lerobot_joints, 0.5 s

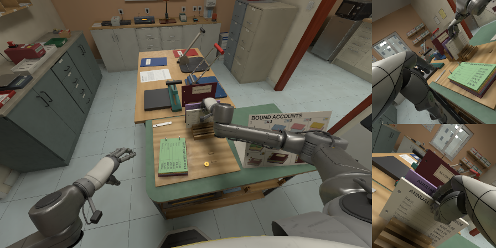R joints 36 50 -59 107 1 -59 77, 697 -221 1041, 34 1 -94, 94 2 34, 0, tips 21 59 126, 27 75 137, 6 75 137, -11 76 132. L joints -1 66 -52 142 -24 -39 68, 416 181 1063, 39 -23 -89, -76 46 -45, 104, tips 9 10 133, 25 -112 135, 6 -113 135, -11 -113 131. Torso joints 905. Base. Head -10 48. Camera 133 -13 1602, 66 -12 -74, -17 -98 0
{"right_j1.pos": 36.4, "right_j2.pos": 50.0, "right_j3.pos": -59.0, "right_j4.pos": 106.8, "right_j5.pos": 0.7, "right_j6.pos": -58.7, "right_j7.pos": 77.5, "right_grip.pos": 0, "right_thumb_x.pos": 20.8, "right_thumb_y.pos": 59.4, "right_thumb_z.pos": 125.6, "right_index_x.pos": 26.6, "right_index_y.pos": 75.2, "right_index_z.pos": 137.2, "right_middle_x.pos": 6.3, "right_middle_y.pos": 75.0, "right_middle_z.pos": 137.1, "right_ring_x.pos": -11.4, "right_ring_y.pos": 75.9, "right_ring_z.pos": 132.0, "left_j1.pos": -1.3, "left_j2.pos": 65.5, "left_j3.pos": -52.3, "left_j4.pos": 141.7, "left_j5.pos": -24.5, "left_j6.pos": -39.2, "left_j7.pos": 68.1, "left_grip.pos": 100, "left_thumb_x.pos": 8.8, "left_thumb_y.pos": 9.9, "left_thumb_z.pos": 133.1, "left_index_x.pos": 24.9, "left_index_y.pos": -112.4, "left_index_z.pos": 134.9, "left_middle_x.pos": 6.5, "left_middle_y.pos": -112.6, "left_middle_z.pos": 135.3, "left_ring_x.pos": -11.3, "left_ring_y.pos": -113.2, "left_ring_z.pos": 131.3, "t1.pos": 905.3, "forward.pos": 0.0, "left.pos": 0.0, "turn_left.pos": 0.0, "pan.pos": -10.0, "tilt.pos": 48.0}

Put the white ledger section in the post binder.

{"right_j1.pos": 40.0, "right_j2.pos": 51.3, "right_j3.pos": -56.0, "right_j4.pos": 113.0, "right_j5.pos": 11.2, "right_j6.pos": -67.4, "right_j7.pos": 80.2, "right_grip.pos": 0, "right_thumb_x.pos": 26.4, "right_thumb_y.pos": 83.0, "right_thumb_z.pos": 107.4, "right_index_x.pos": 25.3, "right_index_y.pos": 65.2, "right_index_z.pos": 135.1, "right_middle_x.pos": 6.0, "right_middle_y.pos": 65.6, "right_middle_z.pos": 134.5, "right_ring_x.pos": -11.8, "right_ring_y.pos": 64.4, "right_ring_z.pos": 129.1, "left_j1.pos": -1.4, "left_j2.pos": 65.5, "left_j3.pos": -52.3, "left_j4.pos": 141.7, "left_j5.pos": -24.5, "left_j6.pos": -39.2, "left_j7.pos": 68.1, "left_grip.pos": 100, "left_thumb_x.pos": 8.8, "left_thumb_y.pos": 9.9, "left_thumb_z.pos": 133.1, "left_index_x.pos": 24.9, "left_index_y.pos": -112.4, "left_index_z.pos": 134.9, "left_middle_x.pos": 6.5, "left_middle_y.pos": -112.6, "left_middle_z.pos": 135.3, "left_ring_x.pos": -11.3, "left_ring_y.pos": -113.2, "left_ring_z.pos": 131.3, "t1.pos": 905.4, "forward.pos": 0.0, "left.pos": -0.1, "turn_left.pos": 0.0, "pan.pos": -10.1, "tilt.pos": 47.9}
